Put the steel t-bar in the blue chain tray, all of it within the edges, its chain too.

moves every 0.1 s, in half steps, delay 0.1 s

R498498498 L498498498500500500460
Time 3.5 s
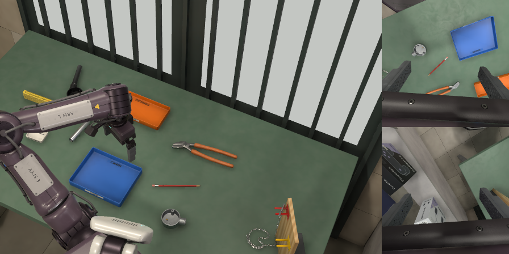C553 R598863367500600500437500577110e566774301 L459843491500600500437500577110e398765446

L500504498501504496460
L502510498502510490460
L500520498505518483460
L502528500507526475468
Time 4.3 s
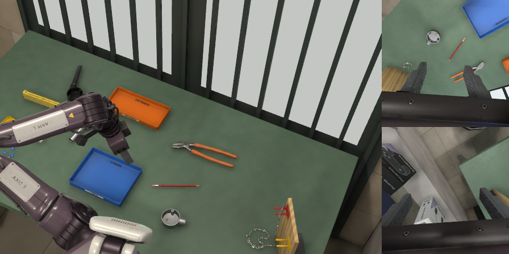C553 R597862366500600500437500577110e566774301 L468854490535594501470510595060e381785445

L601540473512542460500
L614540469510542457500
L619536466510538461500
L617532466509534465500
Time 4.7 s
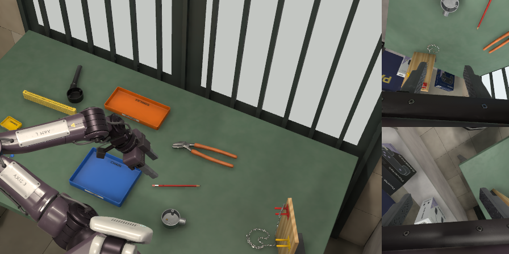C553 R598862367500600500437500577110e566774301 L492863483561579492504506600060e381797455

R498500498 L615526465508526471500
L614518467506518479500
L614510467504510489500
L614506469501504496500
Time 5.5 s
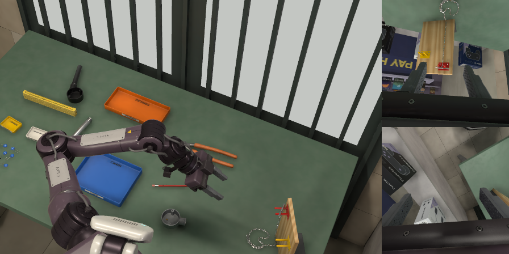C553 R598863367500600500437500577110e566774301 L543869470572568484521501598060e422840483

L603502471e620528509
L590504475
L571504481
L549504487
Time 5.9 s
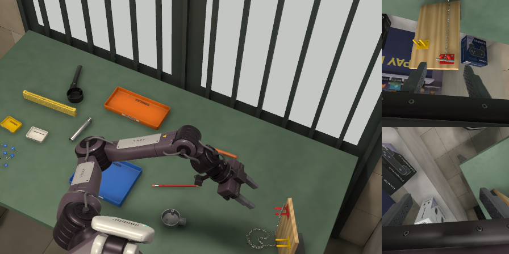C553 R598863366500600500437500577110e565774300 L564870465571568484521500598060e444844483

L526502493
L507500497
hold
hold
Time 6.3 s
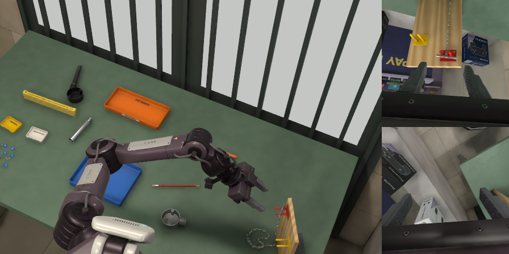C553 R598863366500600500437500577110e565774300 L568871464572568485521500598060e448845483

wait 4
L496498499
hold
hold
L500500498
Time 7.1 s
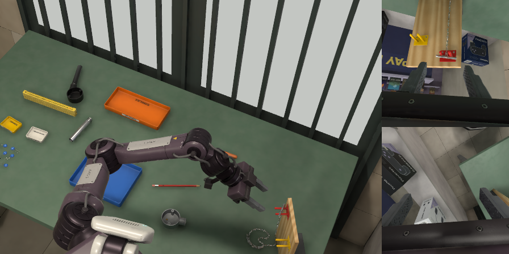C553 R598863366500600500437500577110e565774300 L568871464572568485521500598060e447845483

L513510498500500498500
L527520497501502496500
L538532493499502494500
L542536492499500494500
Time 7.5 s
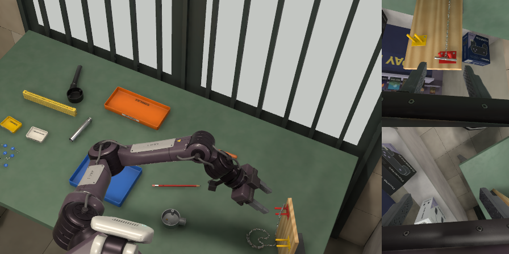C553 R598863366500600500437500577110e565774300 L574875463573566484521500598060e451847482

L538532493501500496500
L532526494501502496500
L523520494
L515516495
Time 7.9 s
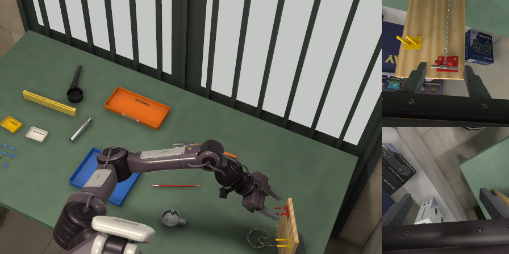C553 R598863366500600500437500577110e565774300 L581882462575564483522500597060e456851479

L509508496
L504504499
L502502500
hold
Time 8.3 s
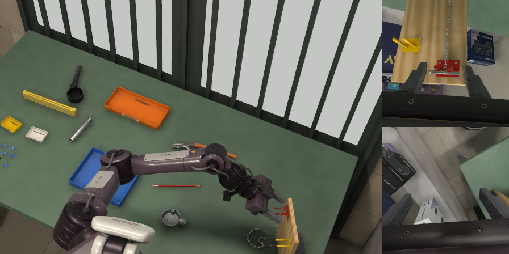C553 R598863366500600500437500577110e565774300 L583884461575564483522499597060e457851478

hold
L496496499500500500460
L496496499500500500460
L498498500500500500460
hold
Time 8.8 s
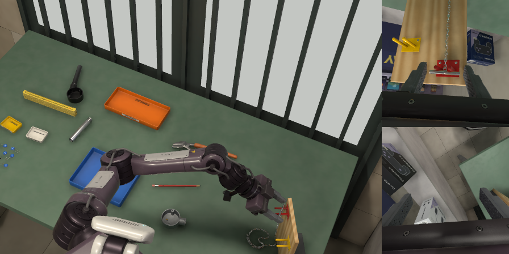C553 R598863366500600500437500577110e565774300 L583883461575564483522500597060e458851478

hold
L496498499500500500460
L496498499500500500490
L498498500500498500490
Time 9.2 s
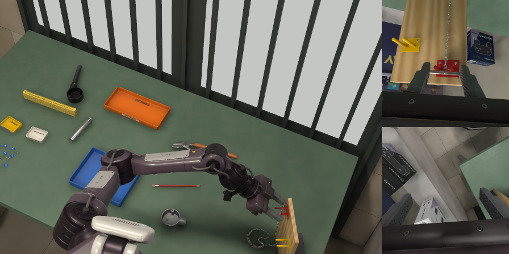C553 R598863366500600500437500577110e565774300 L583883461575565483522500597048e458851478

L498498500500498500490
hold
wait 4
L494494499
L490486498
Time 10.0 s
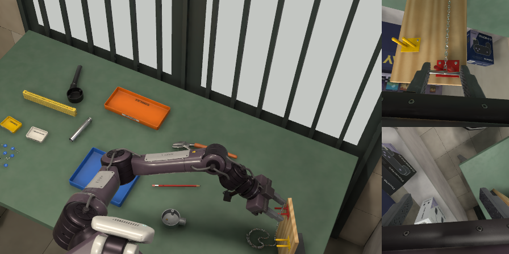C553 R598863366500600500437500577110e565774300 L583883461575565484521500598048e457851478

L482478499
L474470499
L467454500
L464436497498502498500
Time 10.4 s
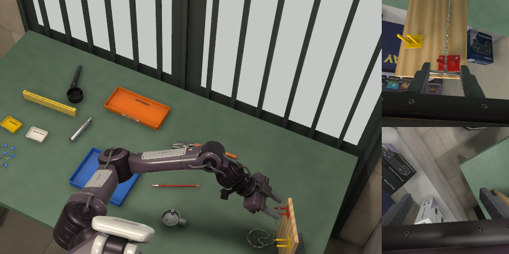C553 R598863366500600500437500577110e565774300 L579878461575565484521500598048e454849480

L466416497
L470398498499500496500e495458517
L478380498499500494500
L484372499498500491500
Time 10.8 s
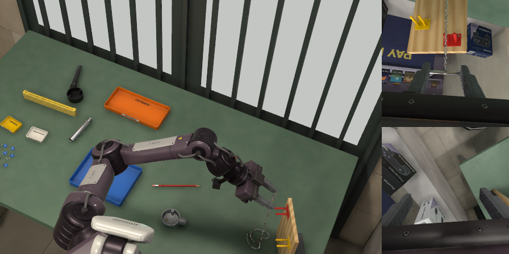C553 R598863366500600500437500577110e565774300 L572855461577562483522500598048e452841484

L490368498498500491500
L494368499498500491500
L496368499498500489500e519430508
L496368499498500489500e504414509
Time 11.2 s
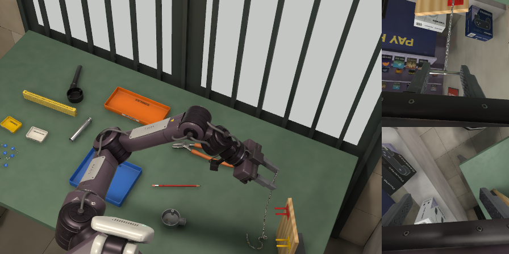C553 R598863366500600500437500577110e565774300 L571829461581557482522500598048e456829486

Re503500507 L487366504498498489500e495410505
L476368508498498489500e479408502
L465376514498500491500e470414498
L458386518498500491500e469426494
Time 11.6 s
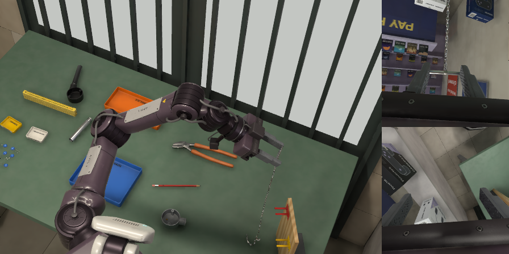C553 R598863366500600500437500577110e565774300 L568800462585550482521500598048e451808486

L453402521499498494500e479454494
L446418524499498494500
L438440527499498494500
L427458531499498494500
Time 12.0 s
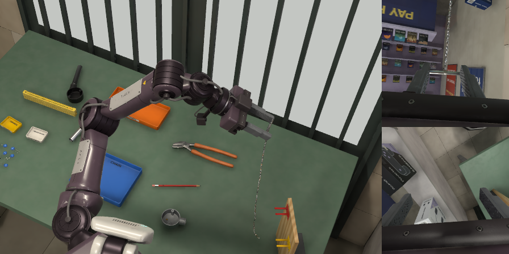C553 R598863366500600500437500577110e565775300 L557780467587546482520500598048e445801486

L411472538500498492500
L398484543498498491500
L384492551498496489500
L378498554498496489500
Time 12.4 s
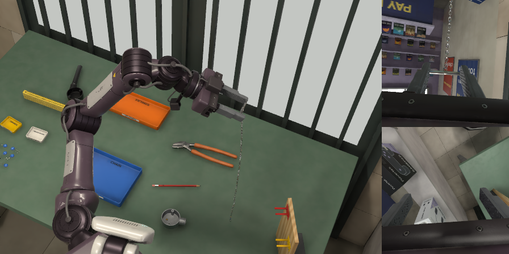C553 R598863366500600500437500577110e565775300 L537775477590540484517500598048e427807486

L373500555498498489500
L375498555498498489500e389528462
L375498555498496489500
L373498555498496487500
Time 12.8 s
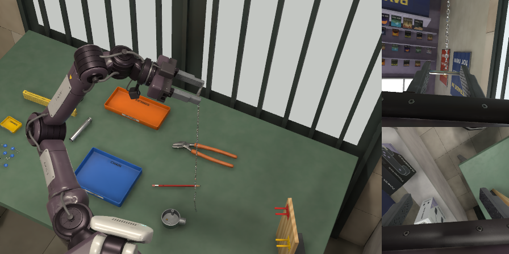C553 R597863367500600500437500577110e565775301 L510775490594531486515500599048e402814478

L373500555498496487500
L373498555500496490500
L375498555500496490500
L380500554498498487500e456488453
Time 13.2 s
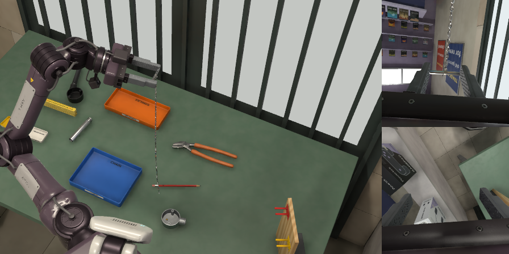C553 R597862367500600500437500577110e566775301 L481775503597523489511500599048e386816465

L389500550498498489500e456466445
L398498543500496492500e466454446
L412496534500496492500e479458459
L425496528499498494500
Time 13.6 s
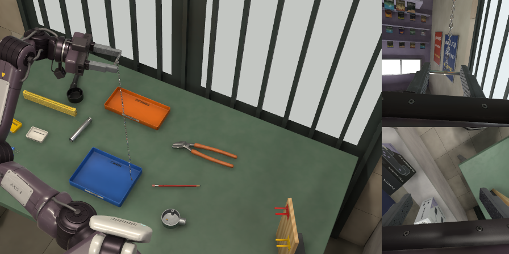C553 R597863367500600500437500577110e566774301 L457775515599515491509500600048e377807454

L438500527501498494500
L446500524501498496500
L453498520499498496500
L460498515499498496500
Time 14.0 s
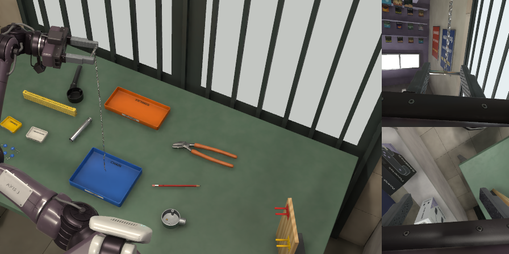C553 R597863367500600500437500577110e566774301 L443775521599511492508500600048e377799450

L468498510
L475498505500500498500
L487498502
hold
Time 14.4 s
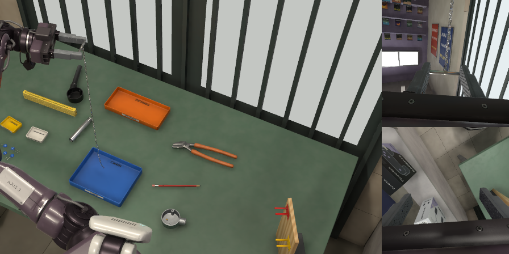C553 R597862367500600500437500577110e566774301 L437775524599508493507500600048e378796449

hold
hold
hold
hold
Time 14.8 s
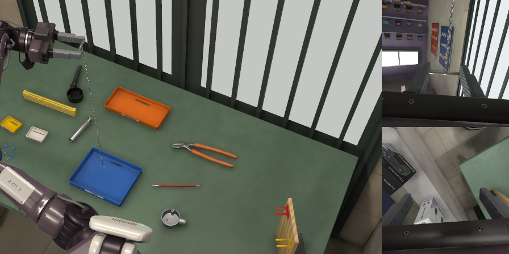C553 R597863367500600500437500577110e566774301 L437775524599508493507500600048e378797449

L499496494
L500496492
hold
hold
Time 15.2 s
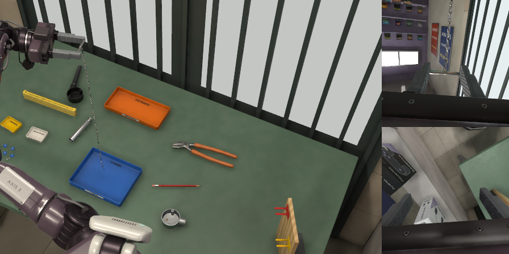C553 R597863367500600500437500577110e566774301 L437774524599508493507500600048e377797449

L501498496
hold
hold
L499498496
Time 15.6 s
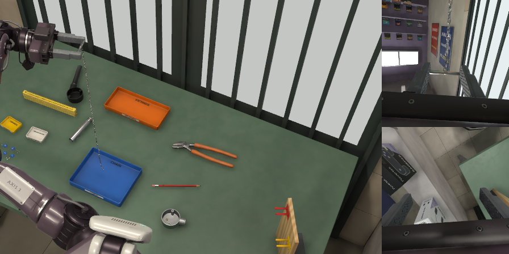C553 R597863367500600500437500577110e566774301 L437774524599508493507500600048e377797449

hold
hold
hold
hold
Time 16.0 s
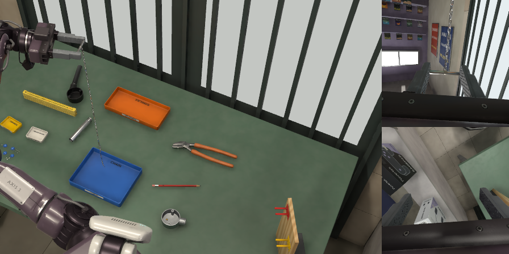C553 R597863367500600500437500577110e566774301 L437774524599508493507500600048e377797449

hold
hold
hold
hold
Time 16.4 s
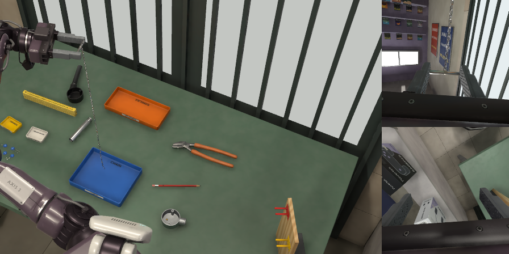C553 R597863367500600500437500577110e566774301 L437774524599508493507500600048e377797449

hold
L501516496501500504500
L501538496500500508500
L499562496501500515500
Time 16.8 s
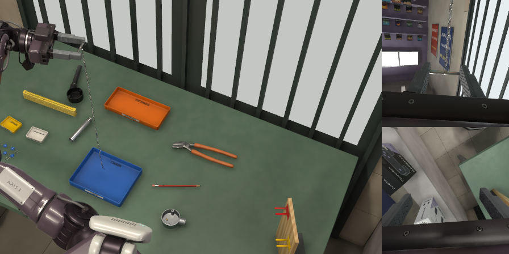C553 R597863367500600500437500577110e566774301 L437777524599511493507500600048e377797448

L499582496502500521500
L501600496501500525500
L501612496503500529500
L499618496503500529500
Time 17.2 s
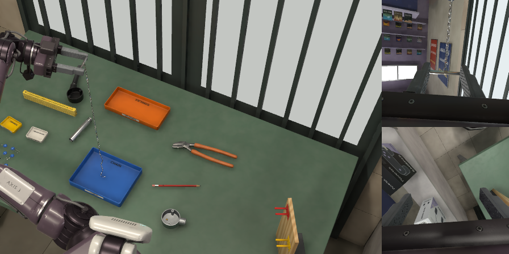C553 R597862367500600500437500577110e566774301 L437797524596526493507500600048e376795445

L499618496503498529500
L501618496502500531500
L499618496502500531500
L499618496503500529500
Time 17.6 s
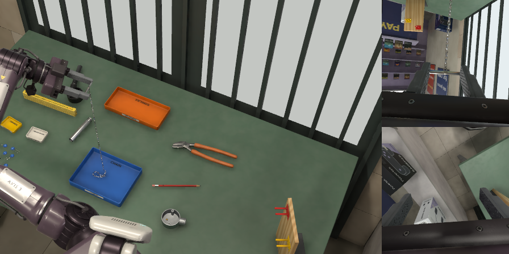C553 R597862367500600500437500577110e566774301 L437824524588547494507500600048e376794445

L499616496503500529500
L498618498503498529500
L500618498503498529500
L501616496503500529500
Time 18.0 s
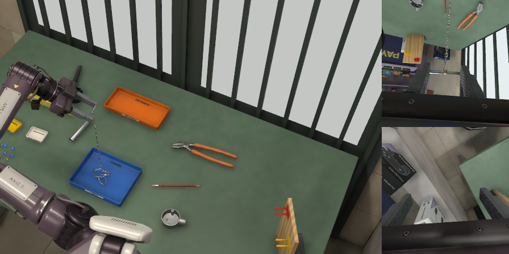C553 R597863367500600500437500577110e566774301 L437851524576565495507500600048e376797447

L499616496502500531500
L498616498503500529500
L498616498503498529500
L501616496503498529500
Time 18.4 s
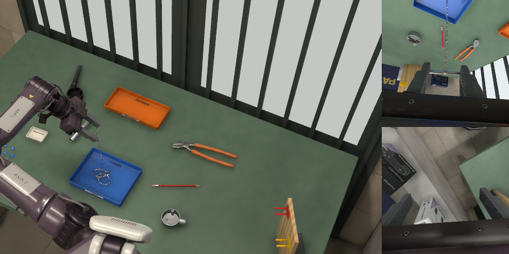C553 R597863367500600500437500577110e566774301 L437878524560580496507500600048e379800453

L503614496503500529500
L511616496503500529500
L521614496503500529500
L527608495503500529500
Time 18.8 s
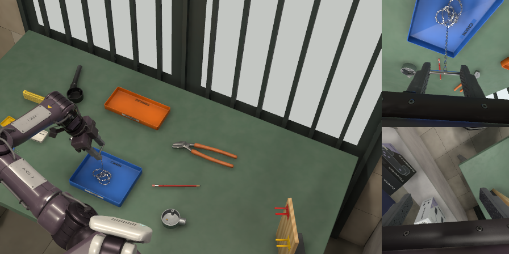C553 R597862367500600500437500577110e566774301 L439904524541591497507500600048e385807463

L531600496503498527500
L529590495502498523500
L523576496502500519500
L515560497503500515500
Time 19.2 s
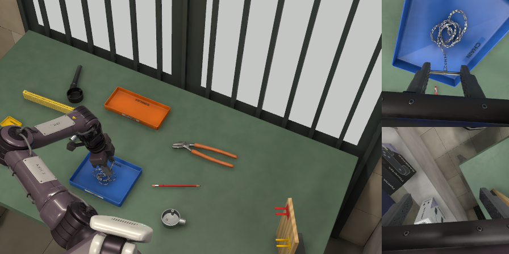C553 R598863367500600500437500577110e566774301 L445926523523597498506500600048e394819473

L507548495502500513500
L505534497500500510500
L502524498501500506500
L500514498501500504500
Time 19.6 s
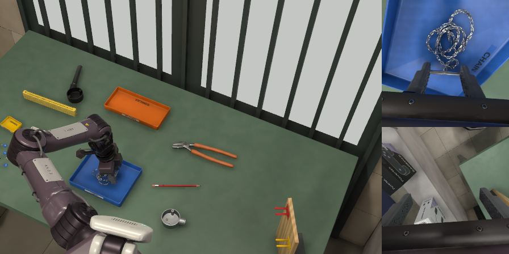C553 R597863367500600500437500577110e566774301 L447936523514599499507500600048e398826475

L499508496
hold
hold
L500498498
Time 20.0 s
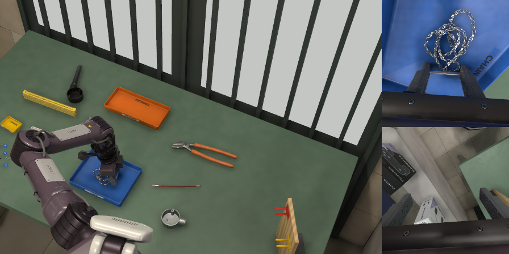C553 R597863367500600500437500577110e566774301 L447938523513599499507500600048e399827476

hold
L500498498500500500518
hold
hold
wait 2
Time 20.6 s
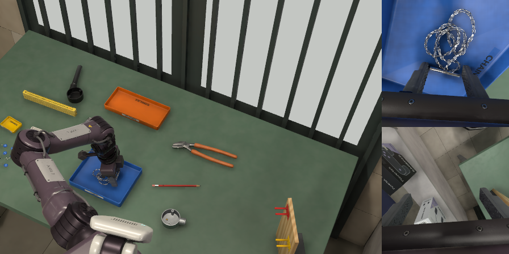C553 R597863367500600500437500577110e566774301 L447938523513599499507500600066e399827476

hold
L498494498
L498482498
L498464498
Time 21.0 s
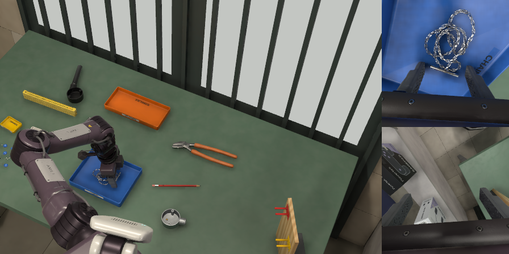C553 R597863367500600500437500577110e566774301 L447937523513599499507500600066e398826476

L496438497
L494416497
L494406497
L494406497
